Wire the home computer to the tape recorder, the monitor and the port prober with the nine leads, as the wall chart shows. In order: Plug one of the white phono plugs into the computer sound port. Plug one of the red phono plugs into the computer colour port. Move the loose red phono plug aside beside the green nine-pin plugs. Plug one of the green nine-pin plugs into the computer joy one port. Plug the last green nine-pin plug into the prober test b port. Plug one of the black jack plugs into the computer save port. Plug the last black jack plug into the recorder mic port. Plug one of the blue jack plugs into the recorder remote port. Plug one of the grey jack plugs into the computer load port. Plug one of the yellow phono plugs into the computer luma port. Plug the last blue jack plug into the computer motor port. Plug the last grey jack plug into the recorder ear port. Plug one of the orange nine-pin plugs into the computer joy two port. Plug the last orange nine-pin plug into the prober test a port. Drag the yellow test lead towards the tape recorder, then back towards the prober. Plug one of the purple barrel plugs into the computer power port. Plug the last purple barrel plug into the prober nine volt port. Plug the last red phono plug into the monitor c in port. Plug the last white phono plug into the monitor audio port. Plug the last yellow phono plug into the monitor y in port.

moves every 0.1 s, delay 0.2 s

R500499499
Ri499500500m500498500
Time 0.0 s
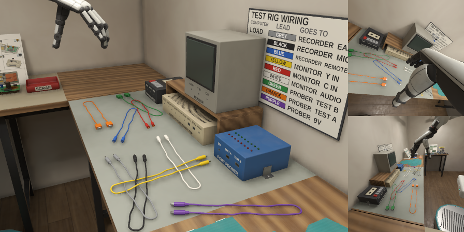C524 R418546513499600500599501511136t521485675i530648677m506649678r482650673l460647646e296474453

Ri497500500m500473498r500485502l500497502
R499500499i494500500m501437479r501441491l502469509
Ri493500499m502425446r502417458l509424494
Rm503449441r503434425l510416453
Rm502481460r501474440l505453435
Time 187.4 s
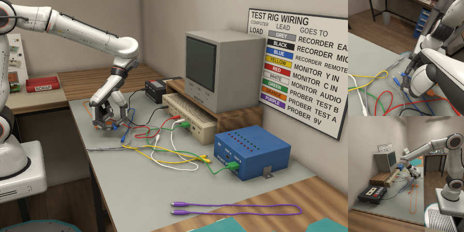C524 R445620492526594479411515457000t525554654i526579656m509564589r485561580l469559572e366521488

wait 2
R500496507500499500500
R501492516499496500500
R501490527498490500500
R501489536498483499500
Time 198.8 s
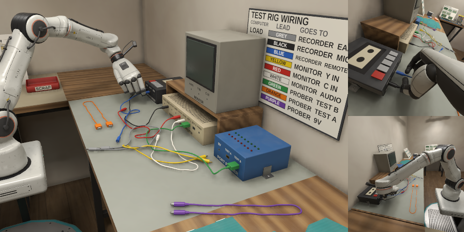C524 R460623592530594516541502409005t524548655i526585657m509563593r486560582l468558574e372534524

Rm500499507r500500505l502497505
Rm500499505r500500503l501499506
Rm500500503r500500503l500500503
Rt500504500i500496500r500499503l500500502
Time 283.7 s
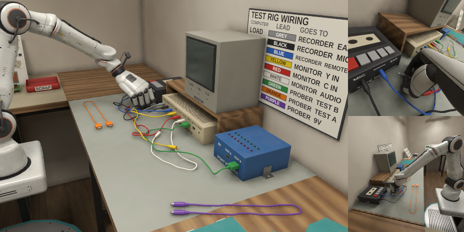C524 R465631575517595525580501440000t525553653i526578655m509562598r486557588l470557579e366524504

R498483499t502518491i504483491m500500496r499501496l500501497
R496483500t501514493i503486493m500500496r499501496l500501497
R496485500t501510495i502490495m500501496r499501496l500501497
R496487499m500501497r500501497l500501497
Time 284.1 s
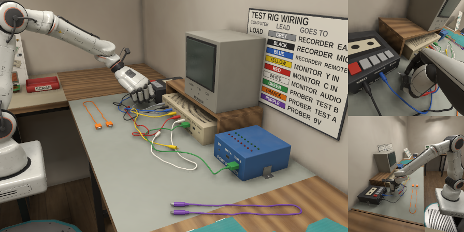C524 R465625575517595525580501440000t525553654i526578656m509562592r486558582l470558574e364523502

R497491499m500502498r500502498
hold
hold
R500499499r499502500
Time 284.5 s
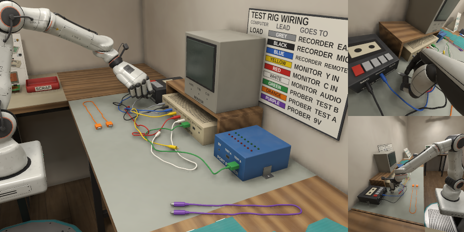C524 R463621575517595525580501440000t525553654i526578656m509563589r486559579l469559572e363522500

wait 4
R500499501501505499500
R500500503502511498500
R499501505502515497500t500512494i502488493l500500501
R499502505503517497500t501515493i503486492
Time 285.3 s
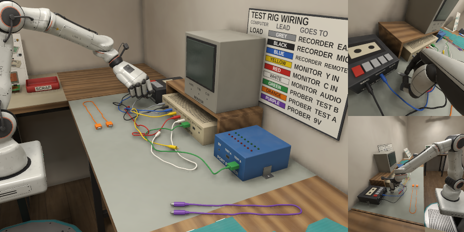C524 R464621576520595525577501436000t525553654i526578656m509564589r485561579l469559572e363523502

R500501506503518496500t501517491i503483490
R500501506503517497500t502519490i504481489
R500501505502515497500t503522488i502479487
R501501504502512498500t505524486i501478485
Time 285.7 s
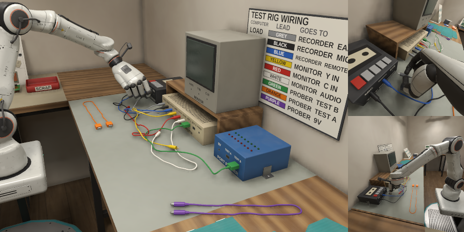C524 R464621578531593522558501418000t524553654i531577656m509564589r485561580l468560572e367526510

R501501505502509499500
R501501505501505499500
Rt504522488i504479486l501500500
Rt503519490i504482489m500501499r500501498l501501499
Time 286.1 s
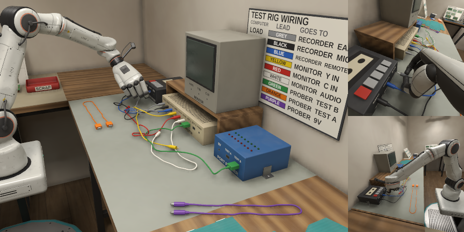C524 R465622581536591519544502410000t524554654i526578656m509564589r485561580l468560572e369529516

Rt503515493i503485492m500501497r500501497l500501498
R500499499t502511495i502489494m500501498r500501498
Rm500500501l501500500
Ri498488494r500500501l501499501
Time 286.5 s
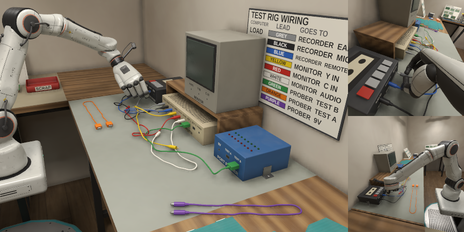C524 R465622581537591519543501410000t524553654i530578657m509565587r485562578l468561571e370529516

hold
hold
hold
R500498498
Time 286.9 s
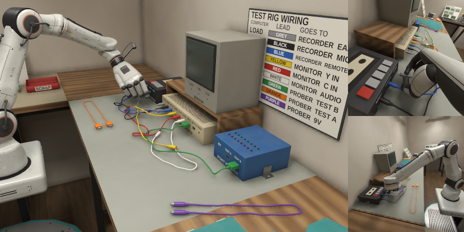C524 R465622581537591519543501410000t523553654i526578657m509565588r486562579l468560571e370529516

hold
hold
hold
hold
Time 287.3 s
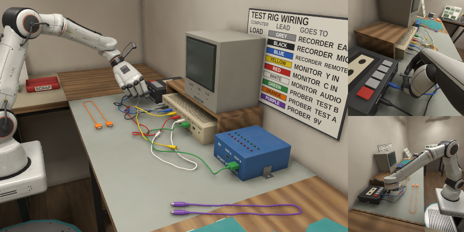C524 R465622581537591519543501410000t523553654i526578657m509565588r486562579l468560571e369529516

R501499500498504506500
R502498500496508513500
R503498501495509515500t503515493i503485492m500499501l501500501
R502499501495509514500t503517491i503483490
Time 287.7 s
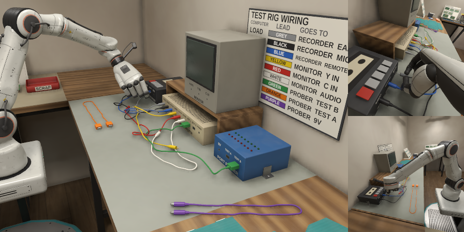C524 R465622581532593516540502408000t523553654i526578657m509565588r486562579l468560571e373532519

R501499501496508512500t504520490i503481488
R502500500497506510500t504522488i501479486
R502499500498503506500t505524486i503477484
R503500501t505525486i504476484
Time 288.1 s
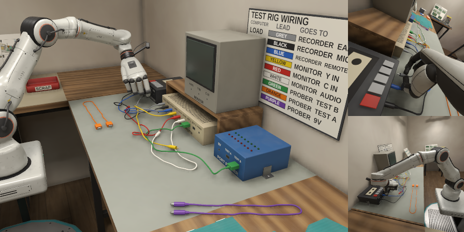C524 R465622581515599506527502404000t523554654i527578657m509564589r486562579l469560572e381541527

Rt505524487i504477485
Rt504520490i504481488m500501498r500500499l500500499
Rt503515492i502485491m500501497r500501498l500501498
Rt503512494i502488493m500501498l500501499
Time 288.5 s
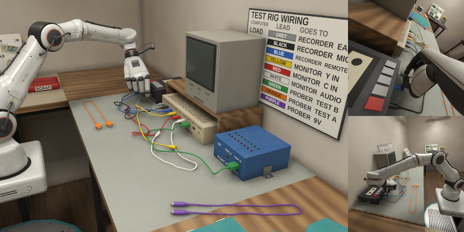C524 R466622582511599505526502403000t523554654i527578657m509564589r486562579l468560572e383542528

Rm500500501r499500500l501500501
hold
hold
R500499499
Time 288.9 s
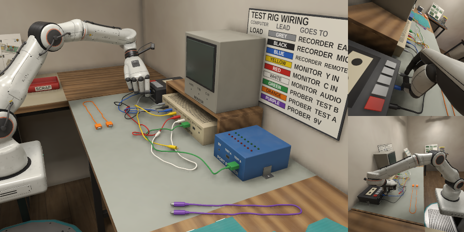C524 R466622582511599505526502403000t523553654i526578657m509565588r485562578l468560571e383542528

R501499499
R502499499
R502499500
R503499501
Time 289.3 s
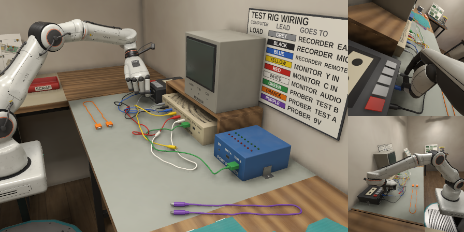C524 R466622582511599505526502403000t523553654i526578657m509565588r485562578l468560571e383543528

R504499501
R504499501t503513494i503486492m500499501r500499501l501499501
R504499501t503516492i503484490
Rt504518491i504481489
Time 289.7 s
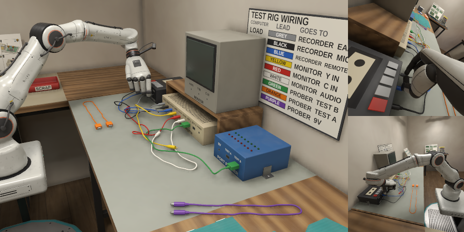C524 R468622583511599505526502403000t522554654i526578657m509565588r485562579l468560571e384544529

Rt504520489i504479487
Rt505523487i505477485
Rt506525486i506475483
Ri505475483
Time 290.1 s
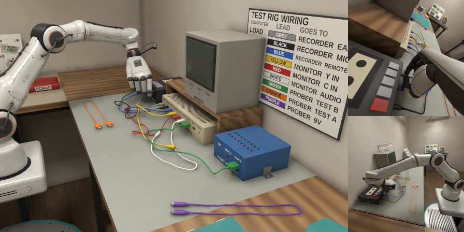C524 R468622583511599505526502403000t522554655i526578657m509564589r485561580l468559572e384544529

hold
Rt506528483i506472480
R501501499500500499500t507530481i507470478
R503501500501499497500
R504501500501499496500t507531481
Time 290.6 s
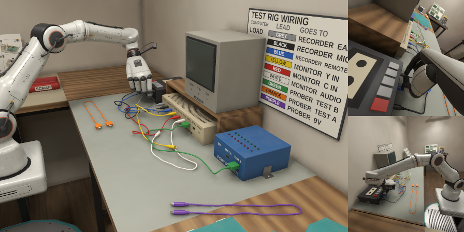C524 R468622583511599506526503404000t522554654i526578657m509564589r485561580l468559572e384544529

R505501501501500497500
R507501502500500498500
R508500502
R508500503
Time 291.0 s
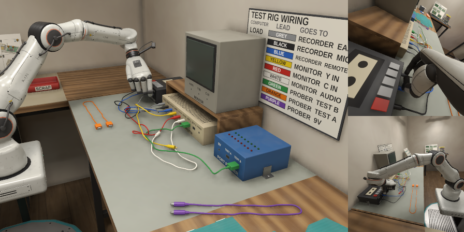C524 R470622584515599508528504404000t521555655i526578657m509564589r485561580l468559572e383543528

R509500503
hold
hold
hold
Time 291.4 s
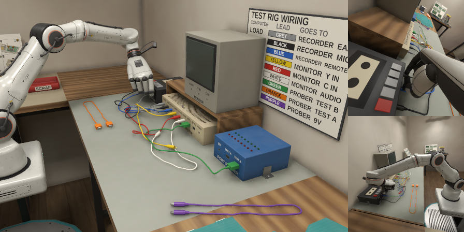C524 R471622584515599508527504404000t518556654i526579658m509564589r485561580l468559572e384544529

R503500500t506516492i504483490
R500499500t501500500i500499500
R499499500t500499500i500501500
R499499499499500499500t500498500i500501500
R496500497500498497500i500501499
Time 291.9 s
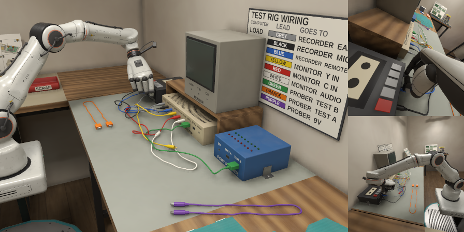C524 R471622584516598508527503404000t518555654i526580658m509564589r485561580l468559572e384544529

R492500495501495494500t500497500i500502500
R490501494502494493500t502494500i499505499m500499506r500497504l501498504
R490502494502493493500t504494500m500499508r501496505
R490502495502493493500t505497500i500501499m500500508r500498508l501498508
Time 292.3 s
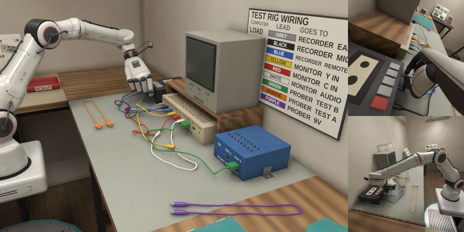C524 R469622583522597510533503406001t519551654i525583658m509563591r485560581l469558573e379538525

R491501495502494494500t504499500m500501506
R494500496502497496500m499502505r500500503l500500504
Rt501501501m499500503r500500503l501500502
Rm500500503r500500503l501500502
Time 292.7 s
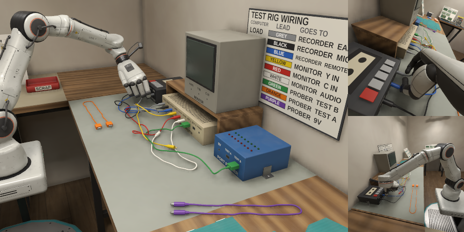C524 R466623582530594516541502409005t525548654i525585657m509564600r486558589l469556581e373532519

Rr500500503l501500502
Rt500501500m500500502r500500503l500499502
Rm500499502
Rt500502499
Rt499502499m500499502
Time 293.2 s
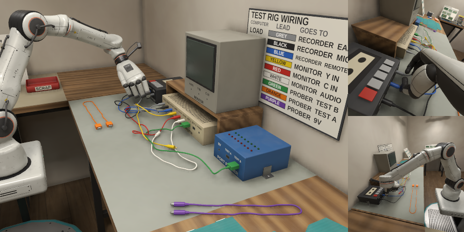C524 R466623582530594516541502409004t525549655i525585657m509563603r486557593l469556584e373532519

R500499498l501500500
hold
R500499498
hold
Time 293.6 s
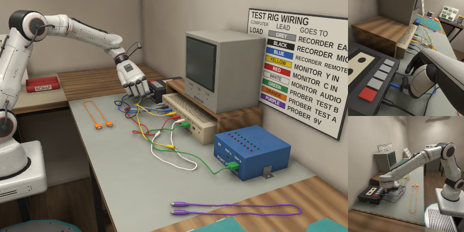C524 R466623582530594516541502409002t525550655i525585657m509562605r486557594l470555584e373532519

Rt499500500
hold
R498495497
R496487496
R491480492500504501500
R484478485500511502500t500499500
R479481478500519504500
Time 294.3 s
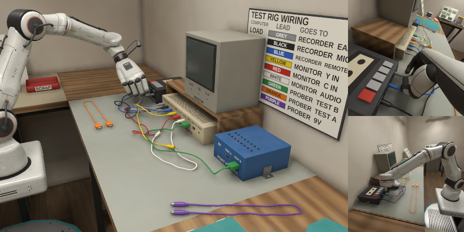C524 R465619581530594515540502408002t524549655i525585657m509562605r486557594l470555584e372531518

R476485473500526505500
R476491470501529506500
R475495468501530507500
R475497466500531508500
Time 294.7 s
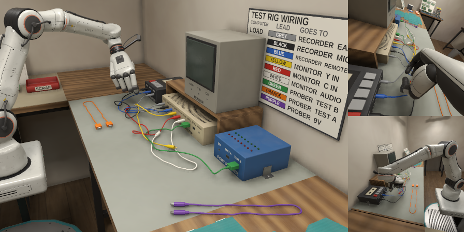C524 R454612569527596506505505400003t524549655i525585657m509562605r486557594l470555584e371530515

R475499466500531508500
R475501467500530507500
R475503466500530507500
R475504466500530508500
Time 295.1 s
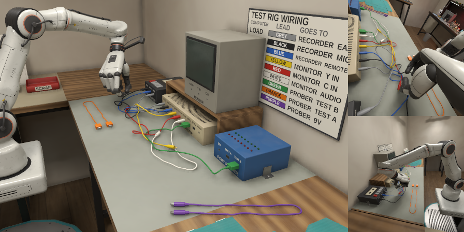C524 R444612557519598498466505406003t524549655i525585657m509562605r486557594l470555584e373529513

R476506466500531508500
R477508467500530507500
R480511469500527507500
R485512473501523506500
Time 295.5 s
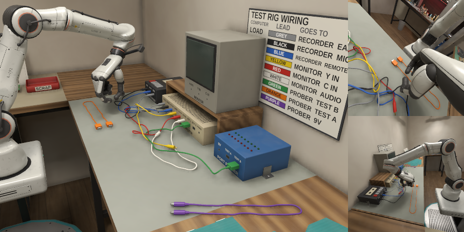C524 R432614541507600493425500434003t524549655i525585657m509562605r486557594l470555584e374527505

R492514480501517504500
R497514487500510503500
R500513492
R501509495500501501500
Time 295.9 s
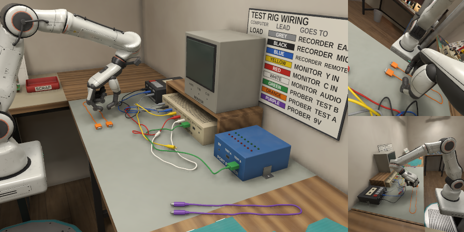C524 R427619533499600493411496455003t524549655i525585657m509562605r486557594l470555584e375525500

R500504497
hold
hold
hold
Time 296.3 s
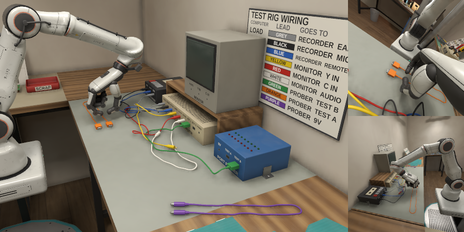C524 R428623532498600493410495456003t524549655i525585657m509562605r486557594l470555584e376526500

hold
hold
R500499500
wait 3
R501504495
R503508492
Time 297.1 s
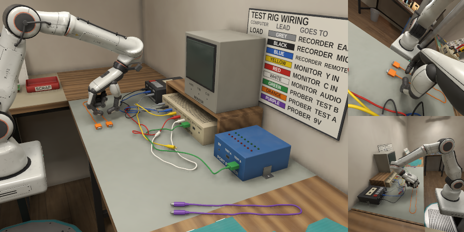C524 R428623532498600493410495456003t524549655i525585657m509562605r486557594l470555584e376526501

R505511490
R505511491
R504511492500500499500
R502509494
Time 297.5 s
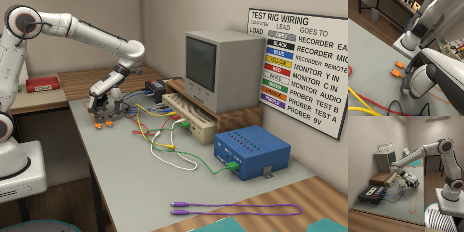C524 R430627529498600493410495456003t524549655i525585657m509562605r486557594l470555584e378527500

R501507496
R501505498
R500503499
hold
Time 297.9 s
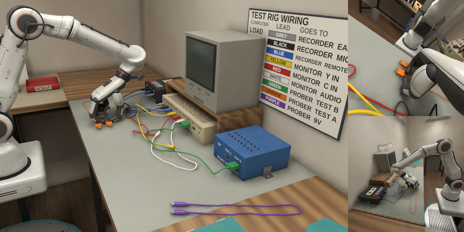C524 R431631527498600493410495457003t524549654i525585657m509562605r486557594l470555584e379527500

Rt501500501
hold
hold
Rt500504500i500495500
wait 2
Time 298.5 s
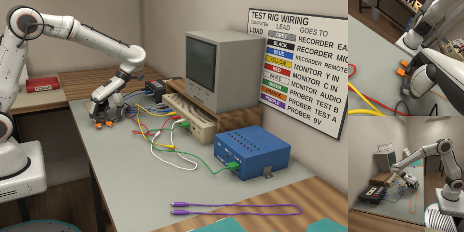C524 R431631527499600493410496456002t524549654i525584656m509562605r486557594l470555584e379527500

Rt500503500i500495500
hold
Rt500503501i500496501
Rt500503501i500496501
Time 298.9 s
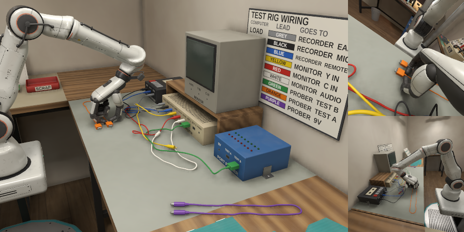C524 R431631527499600493410496457000t524553654i526579656m509562605r486557594l470555584e379527500

Rt500504500i500495500
Rt501501499i501498499
Rt501505497i501494497m500500497r500500497l500501498
Rt502508496i502491496m500499495r500500496l501500496
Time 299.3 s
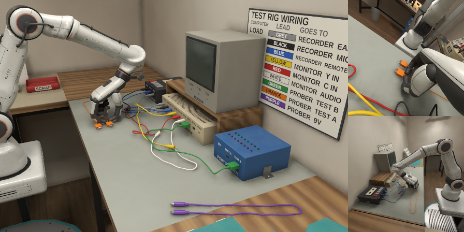C524 R430631527499600493410496457000t524555655i526578657m509562605r486557594l470555584e379527500

Rt501509496i501491496r500500496l501501496
R500499499m500500495r500500496l501501496
R499494499m500500495r500500496l501501496
R500488499t501506497i501494497m500500496r500501496
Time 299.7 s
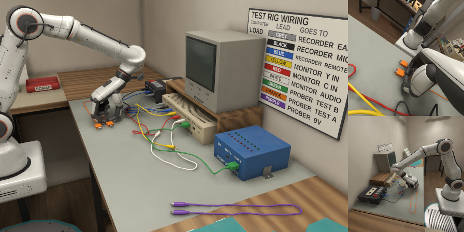C524 R431631527499600493410496456000t524556654i526576656m509561600r486557589l470557580e379527500

R501484499t501503499i501497499m500500496r500501496l500501497
R502484498m500502498r500502498
R502485497m500501500r500501500l500500501
R502487497
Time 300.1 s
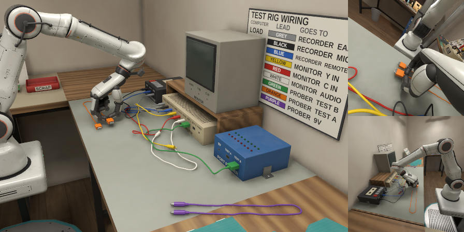C524 R431626527499600493410496456000t524555654i527576657m509561594r486558584l470558576e378526499

R502490498m500500503r499500502
R502493498l500500501
Rm500500501
Rm500500498r500501498l501500499
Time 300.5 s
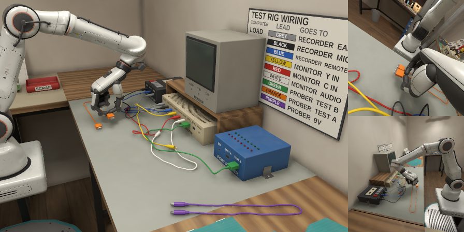C524 R432621526498600493410496456000t524555655i527577657m509562597r486559586l469557578e377526498

R499500499m500501497r500501497l501500498
Rm500501497r500501497l501501498
Rl500501498
hold
R499499502
R497499506500499500500
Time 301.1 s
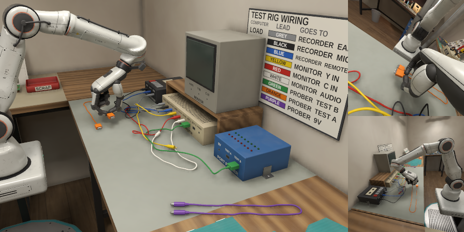C524 R432621526498600493410495456000t524555655i527577657m509563593r486560583l469559575e377526499

R496499507
R498500503
R501500497
R503499491500501500500
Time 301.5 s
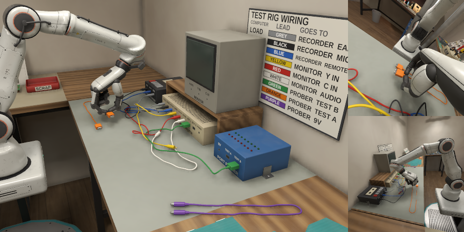C524 R431620528499600492411495456000t524555655i527577657m509563593r486560583l469559575e377526499

R504499486
R505500481500501500500
R507500477500501500500
R509499473500501500500
